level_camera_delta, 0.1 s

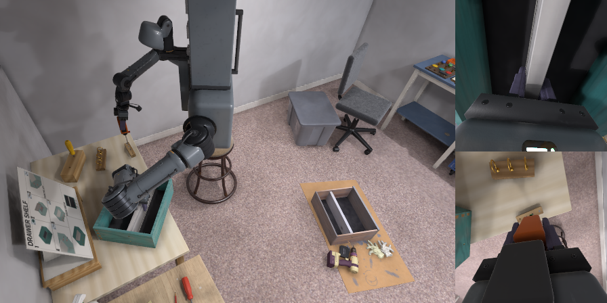R -562 1132 1261, -23 97 -9, -36 0 93, 46. L -372 1274 794, 1 100 0, -99 1 13, 24. Base. Camera 2222, 4 72 69, 100 -5 0

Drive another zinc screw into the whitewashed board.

R500499499500500500490 L500500500500500502476
